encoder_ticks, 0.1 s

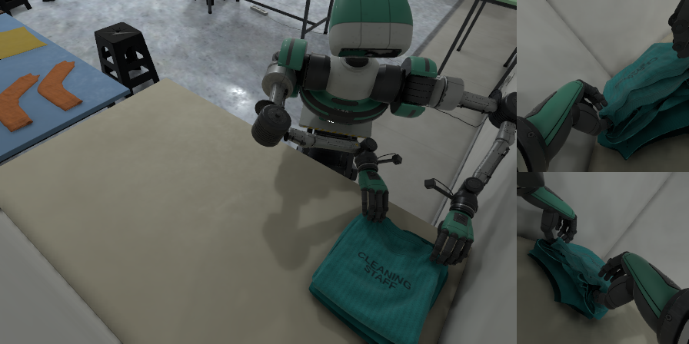R joints 102 4 -110 115 3 -98 109, 480 140 69, 67 12 -74, 72 15 68, 30, tips 15 24 124, 21 69 125, 4 69 125, -12 70 121, -28 72 109. L joints 130 92 -135 120 165 10 -85, 570 298 68, 59 -19 -79, -73 30 -62, 23, tips 15 -28 124, 21 -66 125, 4 -64 125, -13 -60 121, -28 -62 109. Torso joints 159. Base. Camera 1077 -118 852, -65 -11 -75, -22 97 5
3206,2092,795,3351,2082,936,3284,30,15,24,124,21,69,125,4,69,125,-12,70,121,-28,72,109,3528,3090,508,3415,3928,2161,1076,23,15,-28,124,21,-66,125,4,-64,125,-13,-60,121,-28,-62,109,159,0,0,2048

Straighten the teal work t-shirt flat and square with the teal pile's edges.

3207,2093,802,3350,2086,939,3277,30,15,24,124,21,69,126,4,69,125,-12,70,121,-28,72,109,3251,3089,789,3418,3939,2161,1067,30,15,-25,124,21,-69,125,4,-69,125,-13,-69,121,-28,-71,109,158,0,0,2048
